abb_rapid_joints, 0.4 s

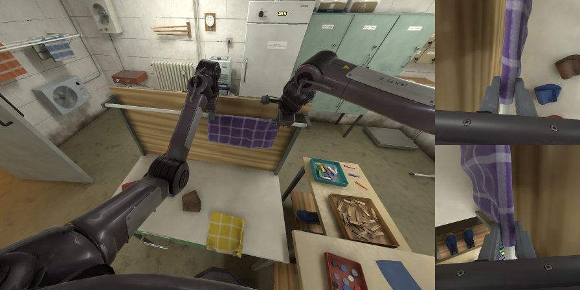R joints 109 30 -103 77 -70 -6 48, 688 -170 1276, 50 -1 -87, 87 -2 50, 19. L joints 60 -9 -4 61 -7 -110 -75, 700 118 1273, 21 0 -98, -98 2 -21, 18. Torso joints 936. Base. Head 9 45. Camera 142 11 1649, 70 11 -71, 15 -99 0
T_ROB_R: MoveAbsJ [109.0,29.9,-103.1,76.5,-70.2,-5.6,48.3], vmax, fine, tool0;
T_ROB_R: g_MoveTo 18.6;
T_ROB_L: MoveAbsJ [60.4,-8.6,-4.0,61.4,-7.3,-110.0,-75.5], vmax, fine, tool0;
T_ROB_L: g_MoveTo 18.5;
Set_torso [935.9];
Set_base [0.0,0.0,0.0];
Set_head [8.5,44.6];

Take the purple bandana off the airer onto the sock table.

T_ROB_R: MoveAbsJ [109.4,30.1,-102.8,77.0,-70.7,-5.6,48.7], vmax, fine, tool0;
T_ROB_R: g_MoveTo 16.3;
T_ROB_L: MoveAbsJ [60.6,-8.7,-4.0,61.7,-7.3,-110.5,-75.4], vmax, fine, tool0;
T_ROB_L: g_MoveTo 15.9;
Set_base [0.1,0.0,0.0];
